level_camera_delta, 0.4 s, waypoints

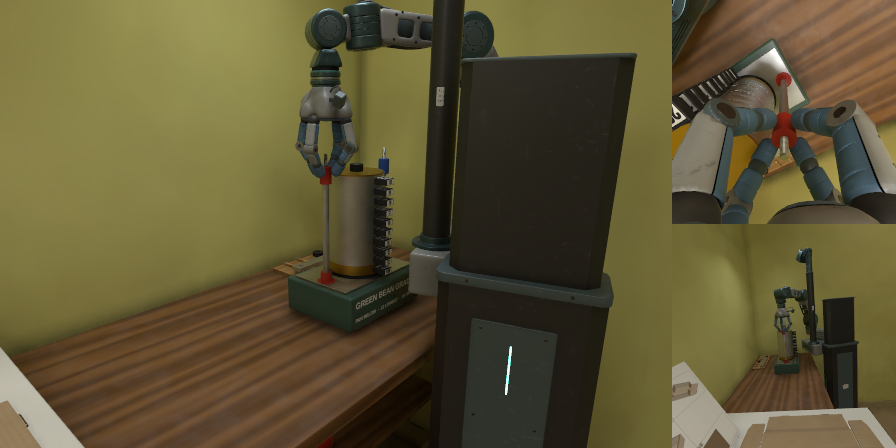R -21 140 961, 0 100 0, -88 0 48, 26, tips 0 -23 157, 23 0 158, 0 22 158, -23 0 157. Base. Camera 478, 0 26 97, 100 0 0

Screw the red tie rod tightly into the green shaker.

R500499499500390499504t500499500i501500500m500504500r500500500 B500500500
